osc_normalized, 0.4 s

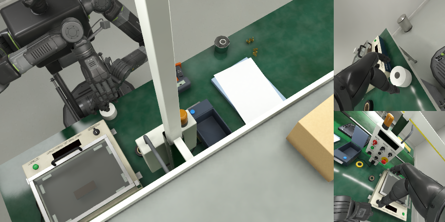R 431 69 401, 0 0 -100, 100 0 0, 96, tips 15 -12 123, 21 106 124, 4 106 125, -13 107 122, -28 104 102. L 331 26 82, 13 -12 -98, 1 99 -12, 90, tips 15 6 124, 24 -99 126, 7 -99 125, -10 -40 66, -22 -39 59. Camera 1069 19 1401, -39 16 -91, 52 85 -8

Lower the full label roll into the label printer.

[0.000, 0.000, 0.000, 0.000, 0.000, 0.000, -1.00, 0.000, 0.000, 0.000, 0.000, 0.000, 0.000, 0.000, 0.000, 0.000, 0.000, 0.000, 0.000, 0.000, 0.000, 0.000, -0.012, 0.014, -0.124, -0.001, 0.001, 0.013, -0.87, 0.000, 0.000, 0.000, 0.000, 0.000, 0.000, 0.000, 0.000, 0.000, 0.000, 0.000, 0.000, 0.000, 0.000, 0.000]
